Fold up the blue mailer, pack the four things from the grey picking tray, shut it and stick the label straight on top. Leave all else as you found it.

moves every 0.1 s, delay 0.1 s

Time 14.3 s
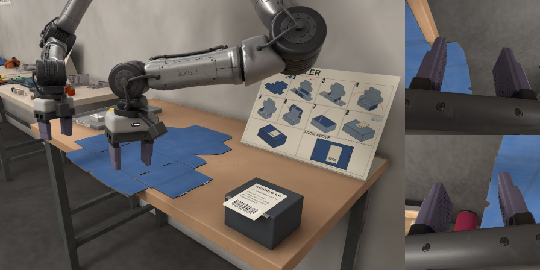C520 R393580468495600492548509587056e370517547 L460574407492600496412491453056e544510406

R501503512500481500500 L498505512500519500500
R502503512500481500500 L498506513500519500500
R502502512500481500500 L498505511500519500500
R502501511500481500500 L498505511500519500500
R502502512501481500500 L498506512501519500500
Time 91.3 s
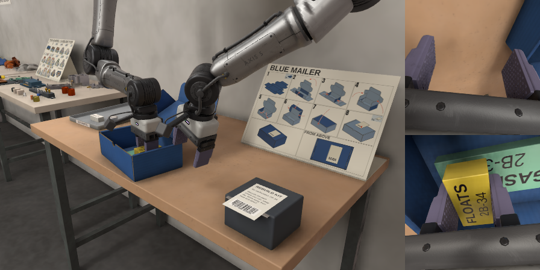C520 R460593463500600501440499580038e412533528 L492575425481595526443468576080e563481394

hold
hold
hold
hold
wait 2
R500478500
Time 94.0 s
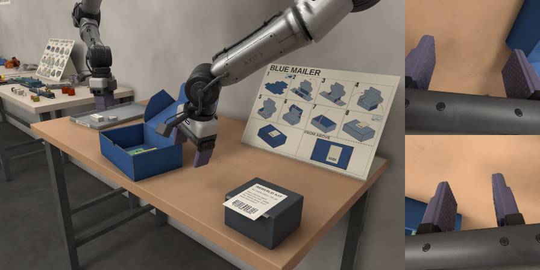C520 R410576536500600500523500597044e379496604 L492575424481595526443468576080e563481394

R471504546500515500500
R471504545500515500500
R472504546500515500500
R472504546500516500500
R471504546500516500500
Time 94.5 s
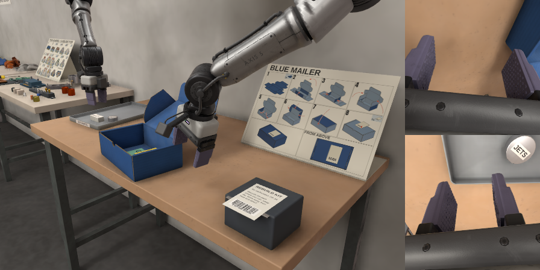C520 R394578560500600500550500587044e370474612 L492575425481595526443468576080e563481394

R471504545500515501500
R473503542501514500500
R484502527501509500500
hold
hold
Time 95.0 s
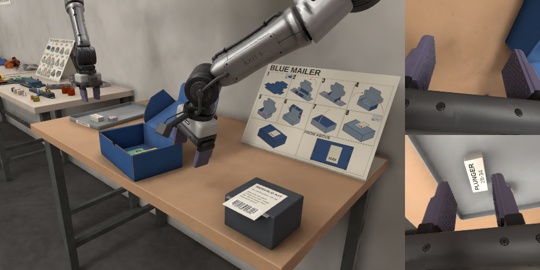C520 R381580582500600500570500572044e365460613 L492575425481595526443468576080e563481394

R501500499500500500500
hold
R501502499500500500497
R508516493500499500496
R514531488500498500500
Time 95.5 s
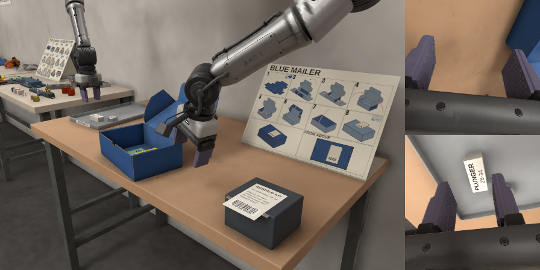C520 R381580581500600500570500572044e365460613 L492575425481595526443468576080e563481394

R515536488500498500500
R510532492500498500497
R504528497
R501524499
R500514500
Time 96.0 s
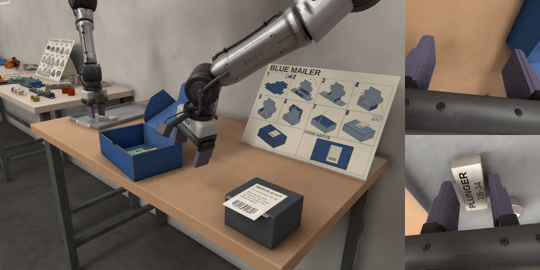C520 R387598577500600500568500574037e374478613 L492575425481595526443468576080e563481394

hold
R499500500
R500500500500500500497
R501500500500500500496
hold
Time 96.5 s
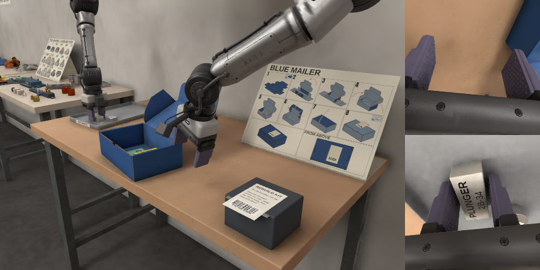C520 R387600577500600500568500574037e376481612 L492575424481595526443468576080e563481394

hold
R499500500500500500497
hold
R500500500500500500497
hold
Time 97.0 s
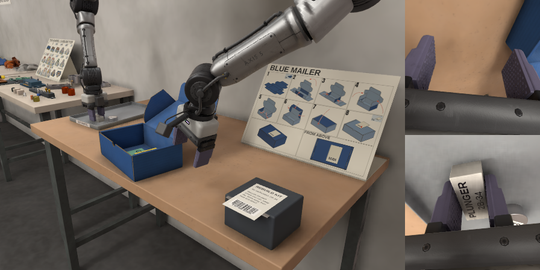C520 R386600577500600500568500574028e376481612 L492575424481595526443468576080e563481394

hold
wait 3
R500481500
R501464498
R505459489500501500500
R513465476
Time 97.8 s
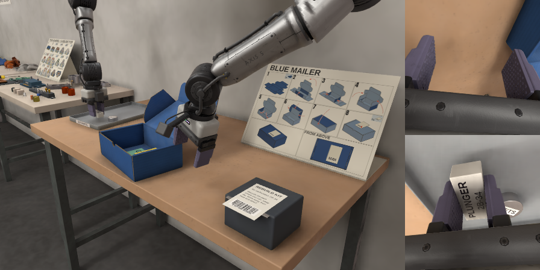C520 R387593577500600500568500574027e373475613 L492575424481595526443468576080e563481394

R522477463500502500500 L501500499
R526486456500502500500
R528491452500502500500
R527491452500502500500
R527492452500503500500
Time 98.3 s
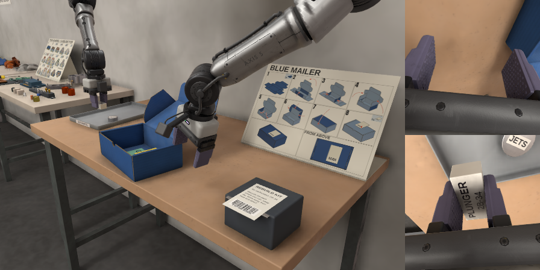C520 R398581558500600500570500572027e374478613 L492575425481595526443468576080e563481394

R527492452500503500500
R528492452
R528492453499502500500
R528492453499503500500
R528493453500503500500
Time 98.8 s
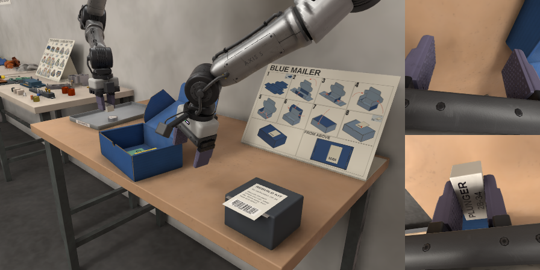C520 R411577536500600500572500569027e386500605 L492575424481595525443468576080e563481394

R529496452500502500500
R530497453500502500500
R531498454500502500500
R531499454500502500500
R531500454500503500500
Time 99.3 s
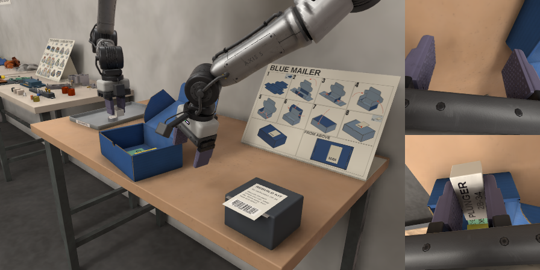C520 R428574508500600500576500565027e401522586 L492575425481595525443468576080e563481394

R531500454500503500500
R531500454500503500500
R530502456
R526512462499502500500
R520525471
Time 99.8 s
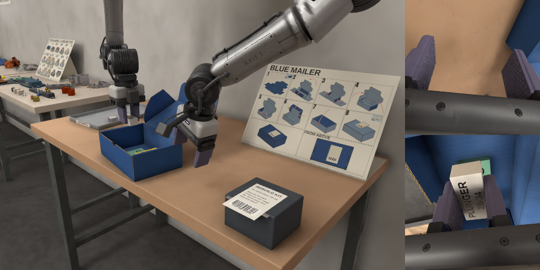C520 R444575484500600500579500562027e417533561 L492575424481595525443468576080e563481394

R511537485
R503543495
R499538501500500499500
R499527501500500499511
R500514500
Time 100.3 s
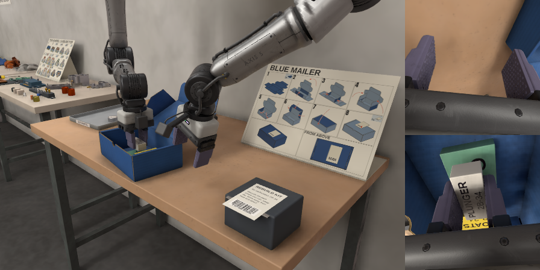C520 R450592476500600500580500561027e422535553 L492575425481595526443468576080e563481394

hold
hold
hold
hold
hold
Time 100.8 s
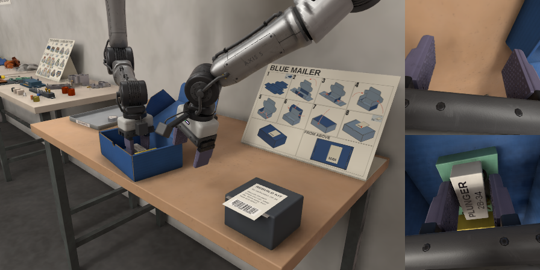C520 R450596476500600500580500561038e423535552 L492575425481595526443468576080e563481394

hold
R500478500
R499457501
R494451508
R489459517501501501506
R481474530
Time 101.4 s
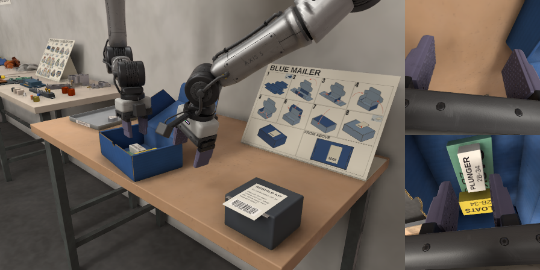C520 R448580478500600500580500561038e421535555 L492575424481595526443468576080e563481394

R474489540500501500510
R469498545500502500500
R469500545500502500508
R470500544e478478546
R471500544500501500504
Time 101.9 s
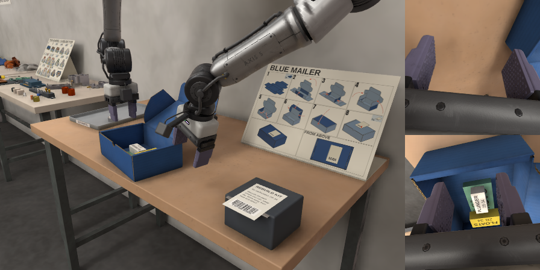C520 R436575497500600500581500558052e410529575 L492575425481595526443468576080e563481394

R472500546501502500500
R474501546
R476502547500501500500
R478502549500501500503
R481503550500502500500
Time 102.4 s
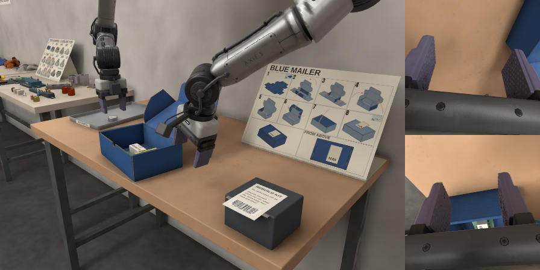C520 R421575521500600500582500557056e398513598 L492575424481595526443468576080e563481394

R482504550
R484504550500502500500
R484504550
R484505551500501500500
R484505551500501500500
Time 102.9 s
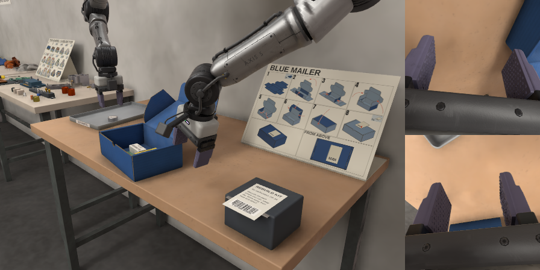C520 R411578550500600500584500554059e386490613 L492575425481595526443468576080e563481394

R485504550500502500500
R485504550
R484504550501502500500
R485504547
R491502530
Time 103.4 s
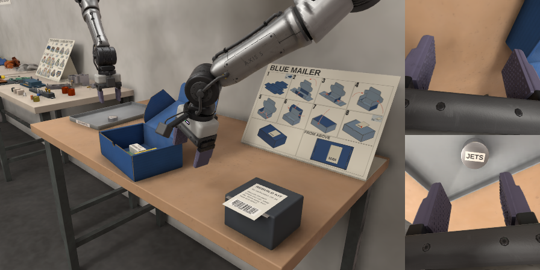C520 R402580576500600500586500551059e377470618 L492575425481595526443468576080e563481394

R497501511
hold
hold
R504516493500500500497
R508531485
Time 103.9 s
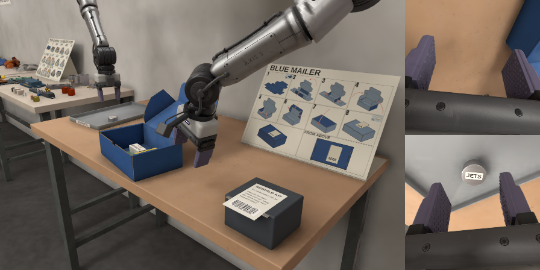C520 R401581581500600500586500551059e374466618 L492575425481595526443468576080e563481394

R510537482
R506533487
R502528494500500501497
R501523498
R501514500500500500497
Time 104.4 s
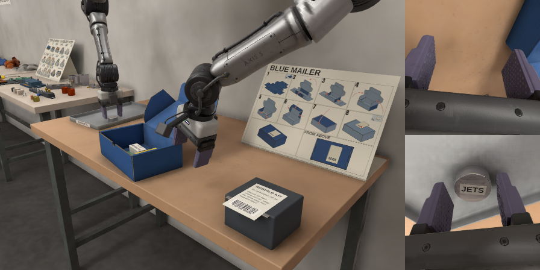C520 R404598575500600500586500551053e385483617 L492575425481595526443468576080e563481394

hold
hold
R500499500500500500497
R500500500
R500500500500500500497
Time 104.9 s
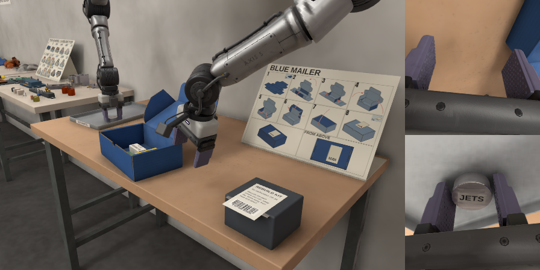C520 R404600575500600500586500551047e387486616 L492575425481595526443468576080e563481394

hold
R500500500500500500497
hold
hold
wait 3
R500481500
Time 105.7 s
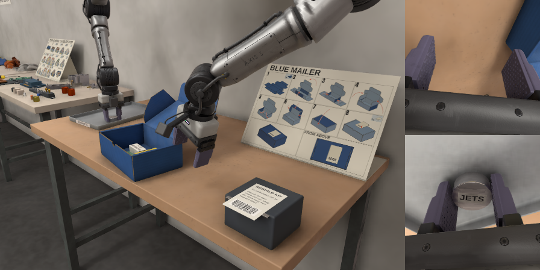C520 R404600575500600500586500551041e387486617 L492575425481595526443468576080e563481394

R501463497
R503458487
R507465472500499500500
R512476457
R515485449500498500500
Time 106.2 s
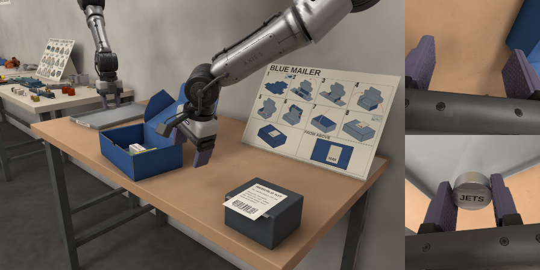C520 R405585570500600500586500552041e381478618 L492575425481595526443468576080e563481394

R516489445
R516490445500498500500
R515490445500498500500
R515490446500498500500
R516491446499498500500
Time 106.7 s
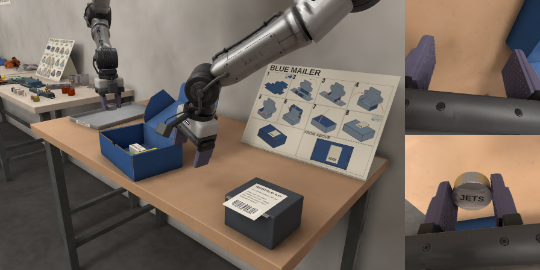C520 R414578539500600501584500555041e389496611 L492575425481595525443468576080e563481394

R519492447499498499500
R522494448500498500500
R525496449500498500500
R528498450500498500500
R529499451500498500500
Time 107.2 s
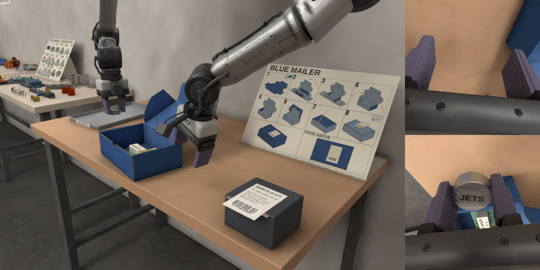C520 R426575512500600500582500558041e401518592 L492575424481595525443468576080e563481394

R530501452500498500500
R529505455500498500500
R521521468
R512537482
R504547494
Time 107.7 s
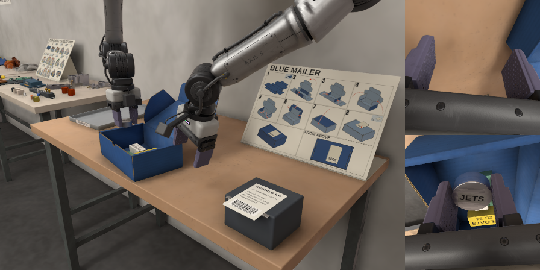C520 R439580490500600500580500560041e414531569 L492575424481595525443468576080e563481394

R501548499
R500539501
R500527501499500500512
R500514501
hold
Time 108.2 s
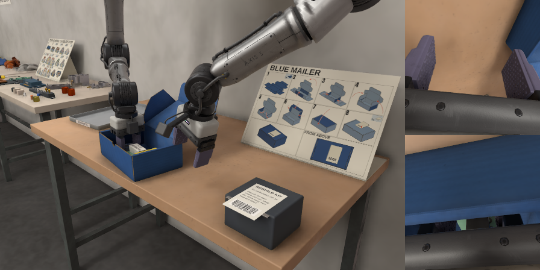C520 R440600489500600500580500560042e416532565 L492575425481595526443468576080e563481394

hold
hold
hold
R500498500 L500498500
R500492500e499492499 L500492500e502492502
R500483500e499483499 L500483500e502484502
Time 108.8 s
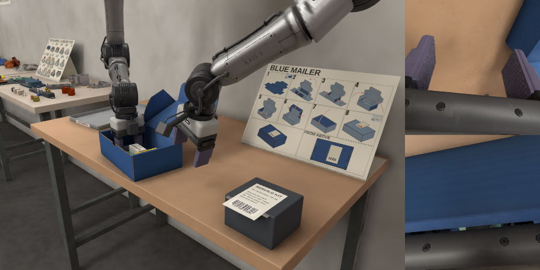C520 R440600489500600500580500560053e416532565 L492575425481595526443468576080e563481394

R499476499e500478500 L500476500e501477501
R499474500e500478500 L500474500e501476499
R500476500e500479500 L500476500e501476499
R501479500e500479499 L500479500e500478500
R500481500e500479499 L500481500e500480500
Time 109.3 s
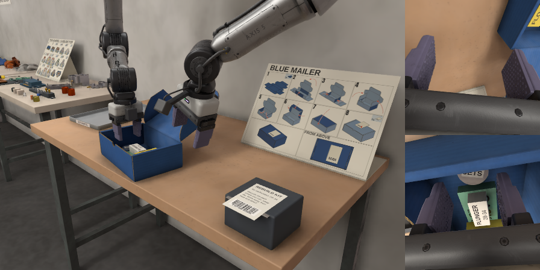C520 R440587489500600500580500560053e416522565 L492562425481595525443468576080e563470394

R500485500e501479498 L500485500e499483501
Re501487498
hold
R500500500
hold
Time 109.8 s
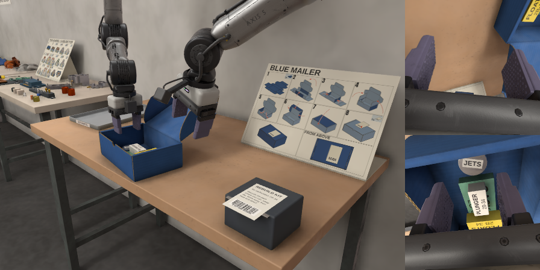C520 R440583489500600500580500560053e416514565 L492558425481595526443468576080e563464395

hold
R509481503501500499503 L491514511
R519463506501500499506 L483528522501500501500
R528457511 L479536530
R535461513500500500510 L480535528501500501500
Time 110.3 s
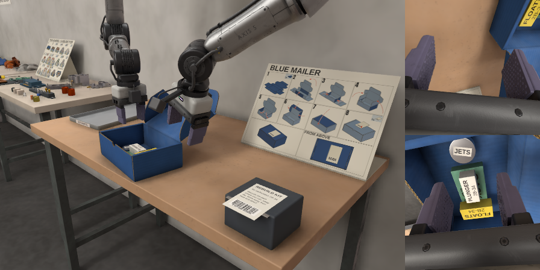C520 R445573491500600500580499560053e417514566 L487565430480594527443467575080e560471397

R540463513 L480535527
R540464513500500500514 L481535525
R539464513 L486532519
R540465513500500500513 L492528510
R543470512 L498522503
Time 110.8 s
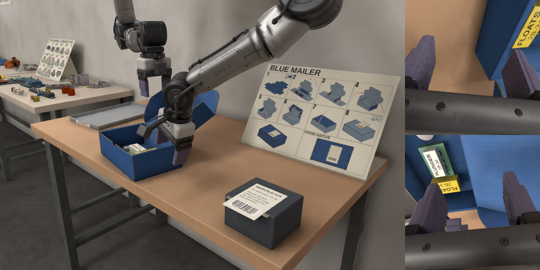C520 R465553498501600500580500560070e429513572 L478583443480594527443466575080e550489408

R546476512 L499515501
R550485511 L500508500
R552493511
R553497511 L501506499499500499500
R553498510
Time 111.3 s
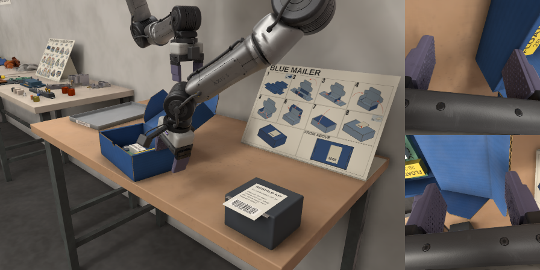C520 R491545504500600500580500560070e446510573 L478587443478593529444464574081e547492409

R553498510
R550502510
R538518508
R522533505
R508527503 L501505499
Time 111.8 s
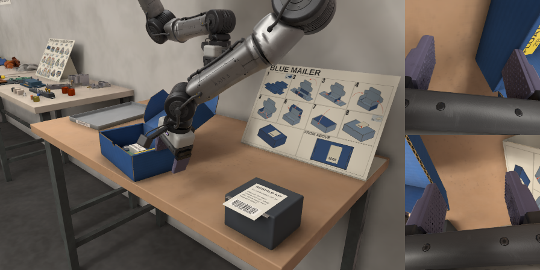C520 R514547508500600500580500560070e461506572 L478588443478593530444463574081e547492409

R501511501
hold
hold
hold
hold
R485493489e492506494 L501506499
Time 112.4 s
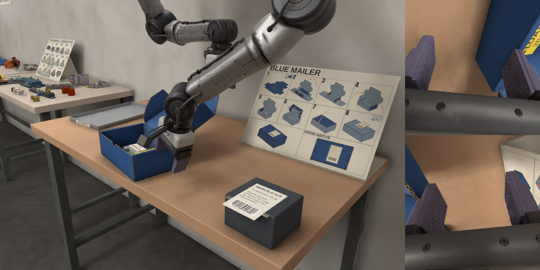C520 R516554509501600500580500560070e462506571 L478588443478593530444463574081e547492409

R470486478 L501507499
R462480472
R464478474
R463479473
R461483471
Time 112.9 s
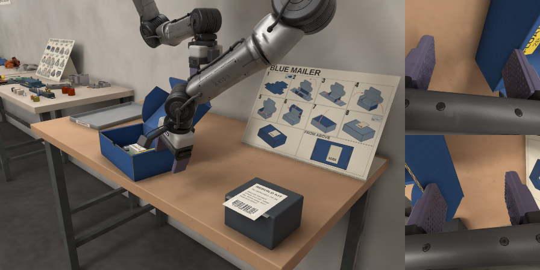C520 R503546499501600500580499560070e457509566 L478588443477593530444462574081e547492409

R460488470
R459492470
R459499470
R459507470
R461513470
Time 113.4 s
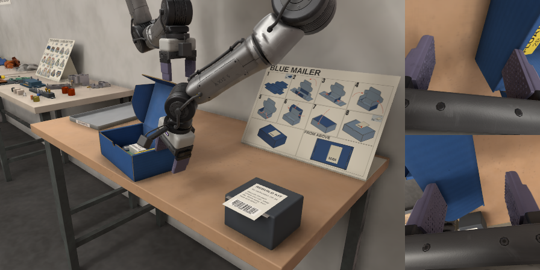C520 R480541482501600500580499560070e449514556 L478588443477593530444462574081e547492409

R462517471
R464522473
R467527476
R471534479
R475539482
